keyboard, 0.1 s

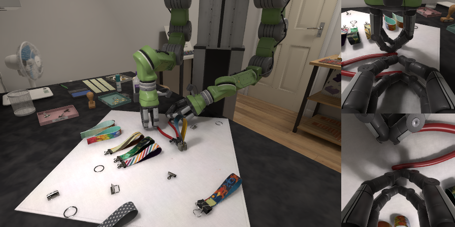R -83 393 672, -1 100 -2, 30 -1 -95, 0, tips 17 0 145, 18 9 147, -18 5 146, -18 -5 146. L 1 380 706, -87 45 -19, -23 -2 97, 0, tips 18 6 146, 18 -6 146, -18 -3 144, -18 10 146. Base. Camera 414, 0 46 89, 100 0 0

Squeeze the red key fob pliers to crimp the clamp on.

R> a3 r1 s1 index 0 -1 -1 L> d3 w1
